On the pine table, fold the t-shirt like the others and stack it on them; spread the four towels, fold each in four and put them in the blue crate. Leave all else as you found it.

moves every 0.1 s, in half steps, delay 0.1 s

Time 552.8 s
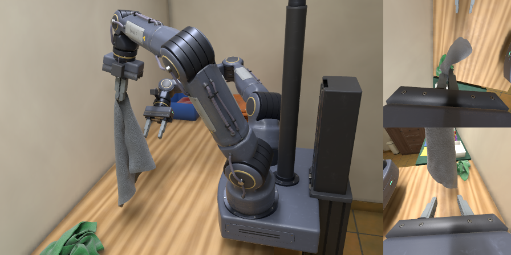C525 R454649544477557421404500528050e540605616 L440591496475597507593526473003e497544426

hold
hold
hold
hold
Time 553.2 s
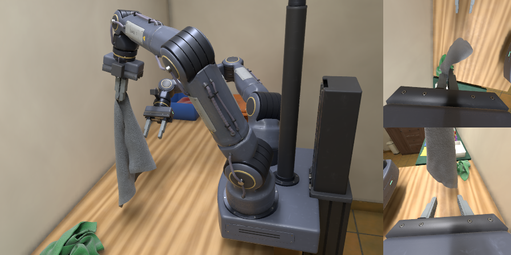C525 R454649544477557421404500528050e540605616 L440591496475597507593526473003e497544426

hold
hold
hold
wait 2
R503500502 L499498502502494501500
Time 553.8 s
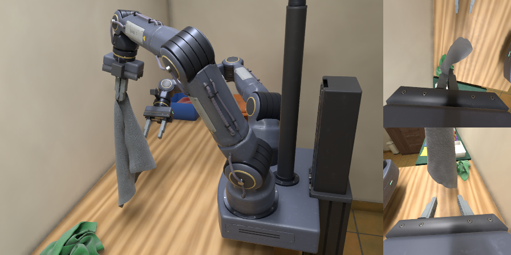C525 R454649544477557421404500528050e540605616 L440591496475597507593526473003e497544426

R505500510500502500500 L497498505504486500500
R507500519 L495498511508478503500
R511500524503504499500 L493498515511472502500
R512502526503504499500 L494498517512468503500
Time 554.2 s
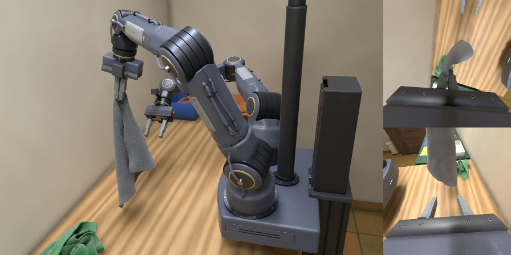C525 R455649547476558422404500529050e543604617 L438591498473596508595528488003e496544427

R512502529503506499500 L491498518512466503500
R513502532 L489498521514464504500
R513502532502506501500 L488498523515464503500
R512502529 L489500521515464503500
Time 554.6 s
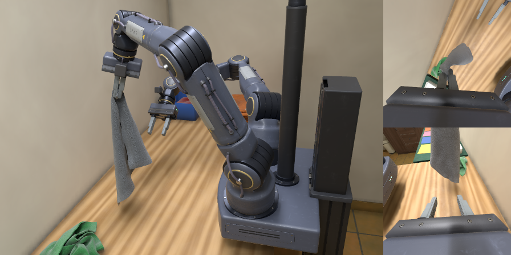C525 R457650554473559424406500533050e548604618 L436591503469595510595529515003e495544430

R513504528501506498500e521506504 L489498521513464501500e485506516
R513504528501506498500 L489498521513462501500
R512504529503506499500 L488500523513462501500
R512504529503504499500 L487498525515464503500
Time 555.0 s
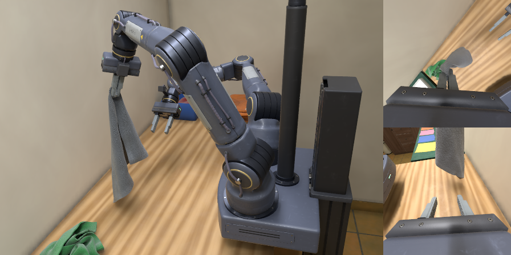C525 R459651560470559425407500537050e553604619 L433591508466593510587527541003e492545434

R513504528503504499500 L487500525515464503500
R515504529503506499500 L485500526516464501500
R515502529503508499500 L483502530517464499500
R515504529501508498500 L481502530517464499500
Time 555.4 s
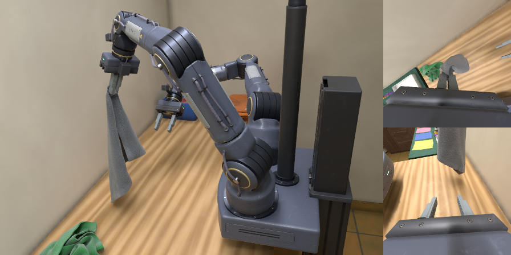C525 R462652567468561428409500541050e558603619 L430592514463592511573522565003e490546439

R513504528501506498500 L481502533516464498500
R513504528503506499500 L481504533516464498500
R513504528502506501500 L484506532517464499500
R514506526502508501500 L483506530517464499500
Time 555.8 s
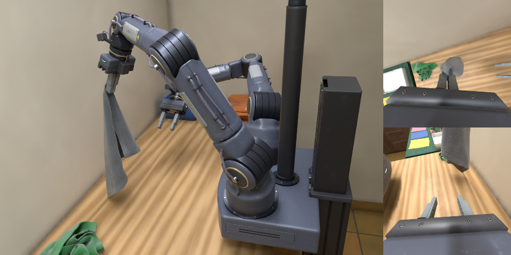C525 R465654574464562430411500545050e562602619 L425593522461591512552511585003e488548447

R514506523501508498500 L487504527517464499500
R515506521501508498500 L489508524516464498500
R514506519501506498500 L496510521516464498500
R513506518503506499500 L499514516517464496500
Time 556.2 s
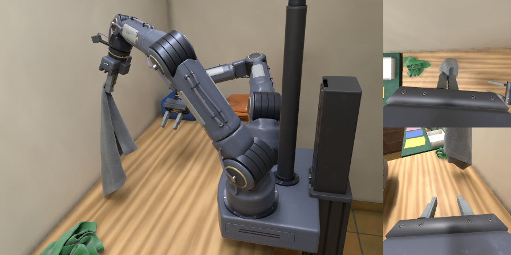C525 R467655578461562432413500550050e567602618 L423595527460591511531502595003e486550453

R512506515503506499500 L502520516515464495500
R512508515503506499500 L504532512514464493500
R512510515503506499500 L505538510514464493500
R511510512503506499500 L503544509516466494500
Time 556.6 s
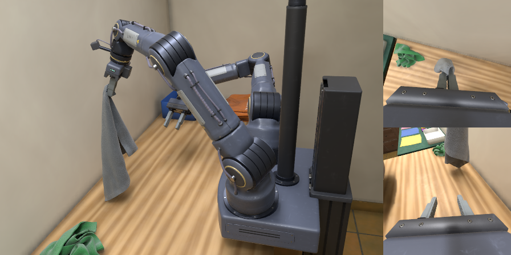C525 R470657582458564435416500554050e570601618 L423602531461592510503490599003e486551456

R512510510501506498500 L503548509516466494500
R511510512501508498500 L505548510514464493500
R510510511503508499500 L507542512514464493500e489512514
R509508508503506499500 L509536513514464493500
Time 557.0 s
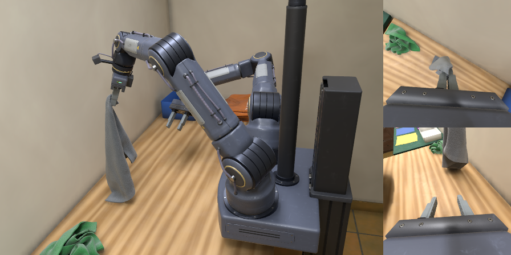C525 R471659585456565438418500558050e573601617 L424611533463592510481482596003e485552459

R508508505501504498500 L507530512516462494500
R505506503501504498500 L512524515513464494500
R507508504501506498500 L517522518513464494500
R508506503 L521518519513464494500
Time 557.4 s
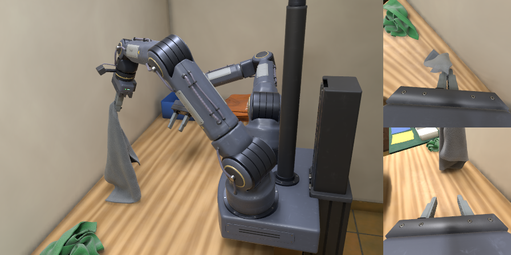C525 R473661586455566440420500560050e574601617 L426617537465593510456474586003e484553462

R506506502502504501500 L527516517513464494500
R504506500502504501500 L531516518513464494500
R503506502501504498500e509508501 L535514520513464494500
R504504500501504498500e504506500 L531510518512468496500
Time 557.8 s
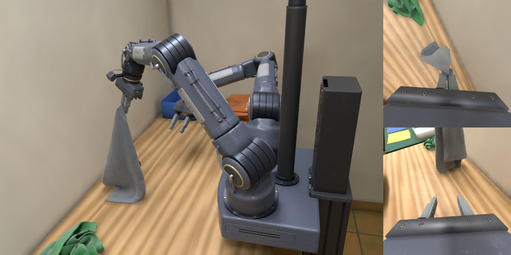C525 R474663587453566442422500563050e576601617 L432620541466594509434469569003e487553466

R503504499 L528506516509472497500
R504502498500502500500 L524504511507478497500
R503500499500502500500 L517502506507484497500
L511500502
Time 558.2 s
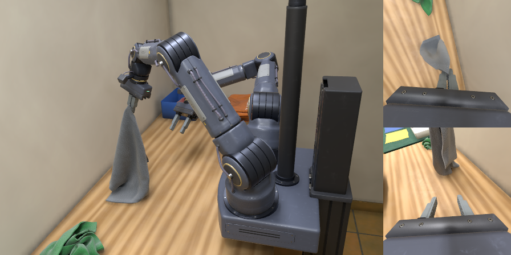C525 R474664587452567443423500564050e577601617 L437622544467594509423468556003e489553469

hold
hold
hold
hold
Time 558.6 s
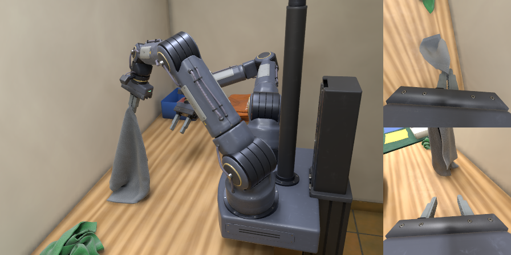C525 R474664587452567443423500564050e577601617 L437622544467594510423467555003e489553469

hold
hold
hold
hold
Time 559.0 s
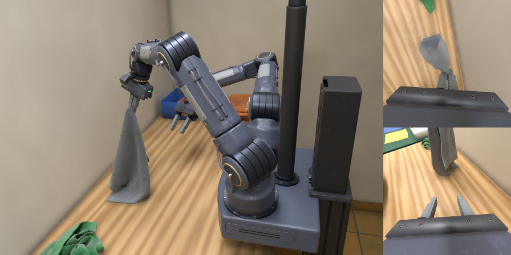C525 R474664587452567443423500564050e577601617 L437622544467594510423467555003e489553469

hold
hold
hold
hold
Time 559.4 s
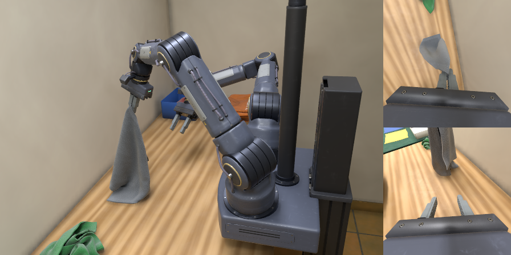C525 R474664587452567443423500564050e577601617 L437622544467594510423467555003e489553469

hold
hold
hold
hold
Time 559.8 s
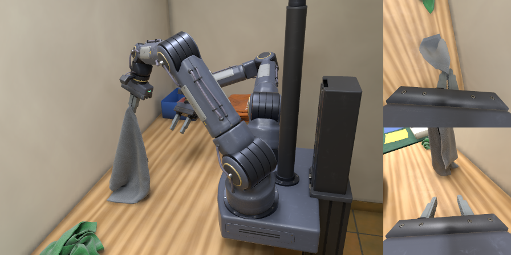C525 R474664587452567443423500564050e577601617 L437622544467594510423467555003e489553469

hold
hold
hold
hold
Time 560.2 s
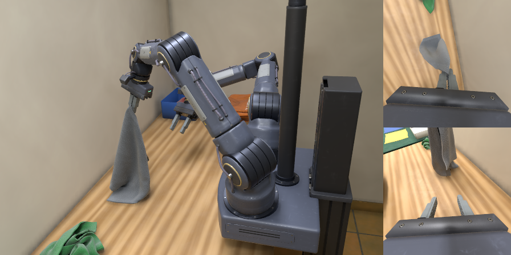C525 R474664587452567443423500564050e577601617 L437622544467594510423467555003e489553469

hold
hold
hold
hold
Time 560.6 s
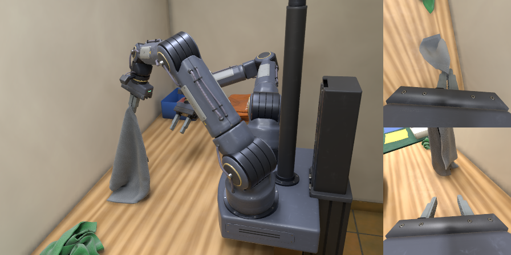C525 R474664587452567443423500564050e577601617 L437622544467594510423467555003e489553469

hold
hold
hold
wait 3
R496498488499504502500
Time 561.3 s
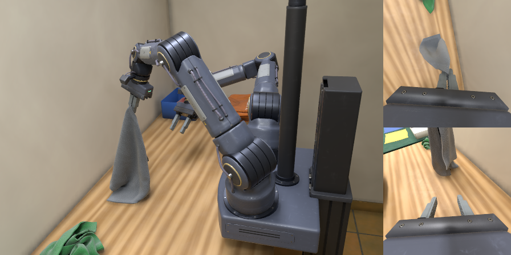C525 R474664587452567443423500564050e577601617 L437622544467594510423467555003e489553469

R489498476498508503496
R484498466498514503500
R478498460498516503492
R473498454497520505500
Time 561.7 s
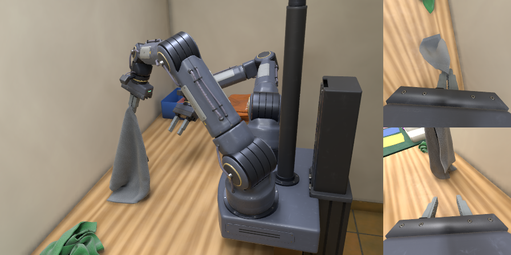C525 R470664582446565446429500571042e576600617 L437622544467594510423467555003e489553469

R470498450494522506497
R469498449496522507500
R468500451497520508497
R465504451501518510500
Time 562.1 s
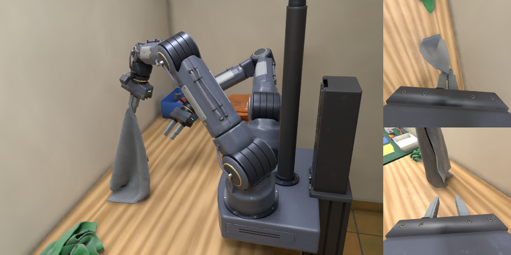C525 R464664572436560453441499580036e571596616 L437622544467594510423467555003e489553469

R465510454502516511500
R466514457505514510500
R467518460505512510496
R469518463505510508500
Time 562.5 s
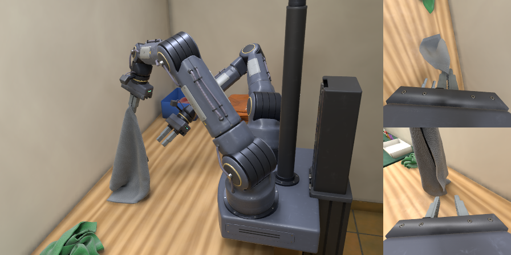C525 R456667563427556462449493586032e557590615 L437622544467594510423467555003e489553469

R475516469503510507500
R481512478503508507500
R488510485502506504500
R494504491
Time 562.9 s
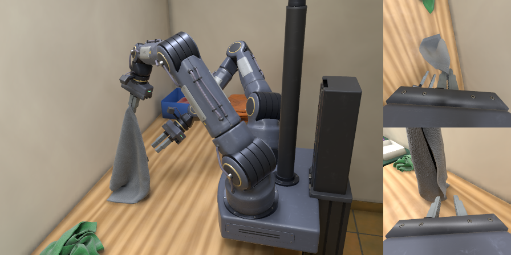C525 R452671559423554467455490589032e545588613 L437622544467594510423467555003e489553469

R498500496502500501500
hold
hold
R499502494
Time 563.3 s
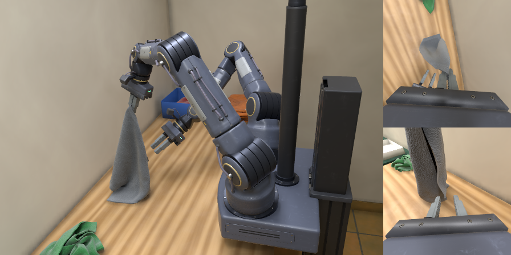C525 R451671559422554467455489589032e545588612 L437622545467594510423467555003e489553469

R498506492
R493512488
R491514487
R488516485
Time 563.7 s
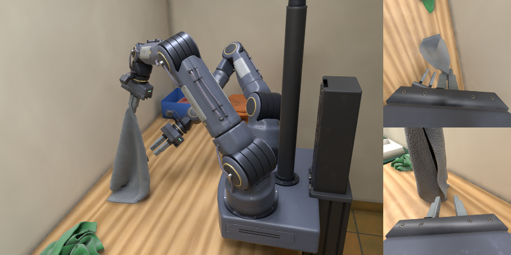C525 R450673557422554467455489589032e541589612 L437622544467594510423467555003e489553469

R484516485
R481516485
R479512489
R478512490
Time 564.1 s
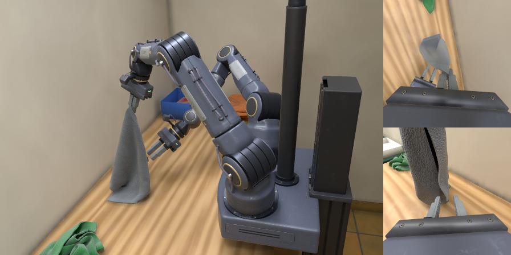C525 R446677555422554467455489589032e535592611 L437622544467594510423467555003e489553469

R479512489
R480510487
R483506489
R489504491
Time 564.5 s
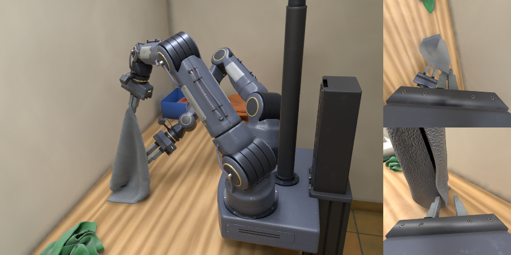C525 R441679553422554467455489589032e530594610 L437622544467594510423467555003e489553469

R492502495
R496502495
hold
hold
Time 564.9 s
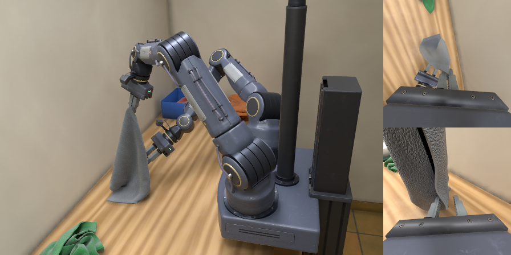C525 R440680552422554467455489589032e528595610 L437622544467594510423467555003e489553469

hold
R501498498500500500487
R500496500500500500468
R499496502
R499498502
hold
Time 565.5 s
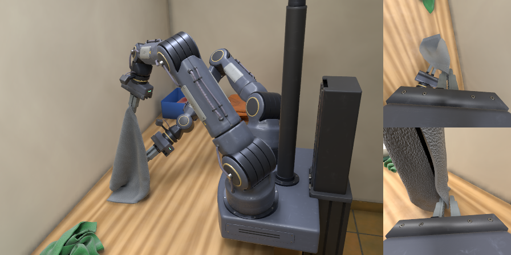C525 R440680553422554467455489589003e528595610 L437622544467594510423467555003e489553469

hold
hold
hold
hold
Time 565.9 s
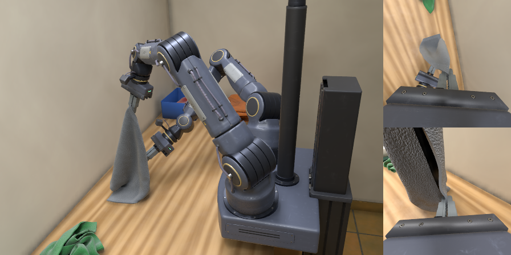C525 R440680553422554467455489589003e528595610 L437622544467594510423467555003e489553469

hold
hold
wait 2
R503494502501500498500 L502496494497506501500
R506492506502498497500 L501492491496512500500
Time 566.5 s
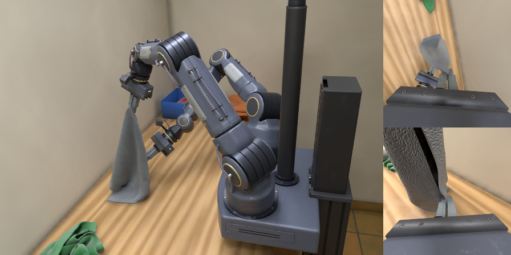C525 R440680553422554467455489589003e529594610 L437622544467594510423468555003e489553469

R507488507502496497500 L499490487493520500500
R508486510502494494500 L498488484493528500500
R509482513503494492500 L499488483490532501500
R509478513503494492500 L499486480488536500500
